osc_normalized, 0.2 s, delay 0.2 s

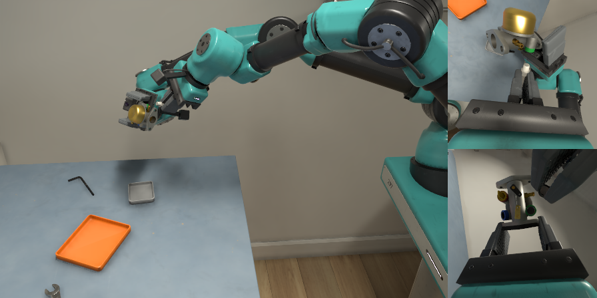R 825 -163 239, 28 83 48, -33 -38 86, 54. L 736 -167 248, 59 -20 -78, 26 -87 42, 7. Camera 675 836 813, -6 -82 -57, -100 6 1

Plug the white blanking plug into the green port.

[0.000, 0.000, 0.000, 0.000, 0.000, 0.000, 0.07, 0.053, -0.004, -0.033, -0.011, 0.009, 0.014, 1.00]
